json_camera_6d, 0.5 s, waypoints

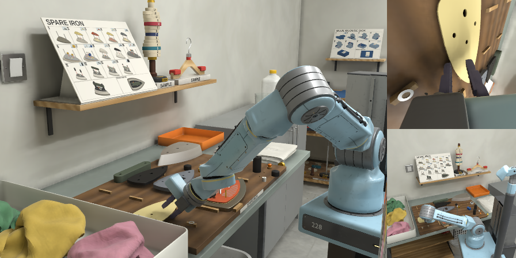R -57 235 1135, -61 61 50, -62 -76 18, 25. Base. Camera 513, 0 -98 -22
{"arm": {"position": [-0.057, 0.235, 1.135], "rotation": [-0.491, 0.195, -0.849, -0.619, -0.764, 0.183], "gripper": 0.025}, "base": [0.000, 0.000, 0.000]}

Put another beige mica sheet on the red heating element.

{"arm": {"position": [-0.081, 0.232, 1.149], "rotation": [-0.491, 0.195, -0.849, -0.619, -0.764, 0.182], "gripper": 0.025}, "base": [0.000, 0.000, 0.000]}
